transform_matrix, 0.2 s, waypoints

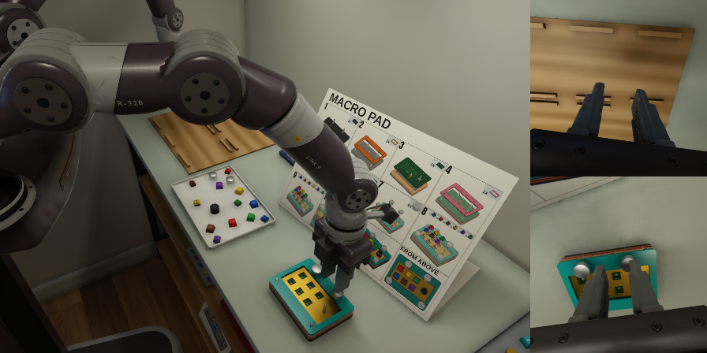R 565 -258 68, -1 0 -100, 29 -96 -1, 28. L 366 441 120, -1 0 -100, -15 99 0, 36. Base. Camera 321 -674 683, 20 75 -63, 96 -27 -1
right matrix: 0.956 0.294 -0.010 0.565 0.294 -0.956 0.005 -0.258 -0.009 -0.008 -1.000 0.068; gripper: 0.028
left matrix: -0.989 -0.148 -0.007 0.366 -0.148 0.989 -0.005 0.441 0.008 -0.003 -1.000 0.120; gripper: 0.036
base: 0.000 0.000 0.000

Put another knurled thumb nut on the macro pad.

right matrix: 0.475 0.880 -0.016 0.537 0.880 -0.475 0.003 -0.165 -0.005 -0.015 -1.000 0.074
left matrix: -0.989 -0.148 -0.004 0.365 -0.148 0.989 -0.008 0.442 0.005 -0.008 -1.000 0.120
base: 0.000 0.000 0.001
